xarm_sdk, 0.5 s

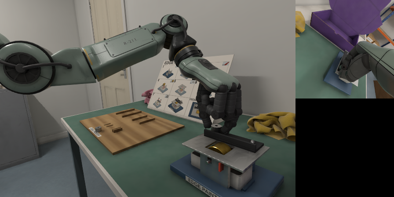R 685 -407 100, -2 1 -100, -15 -99 0, 13, tips 20 34 149, 21 79 150, 8 54 84, -14 50 74. Camera 310 -566 251, 68 70 -20, 71 -70 -7
arm.set_servo_cartesian([685.3, -406.6, 99.5, -179.7, 1.2, -8.6])
arm.set_gripper_position(97)
arm.move_thumb(20.3, 34.2, 148.6)
arm.move_index(21.3, 79.5, 149.8)
arm.move_middle(8.3, 53.5, 84.1)
arm.move_ring(-14.2, 50.2, 74.4)

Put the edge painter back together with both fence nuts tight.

arm.set_servo_cartesian([685.0, -406.5, 99.7, -179.7, 1.2, -8.7])
arm.set_gripper_position(0)
arm.move_thumb(8.3, 49.1, 148.3)
arm.move_index(34.2, 64.9, 148.0)
arm.move_middle(8.3, 53.4, 83.7)
arm.move_ring(-14.2, 50.2, 74.5)
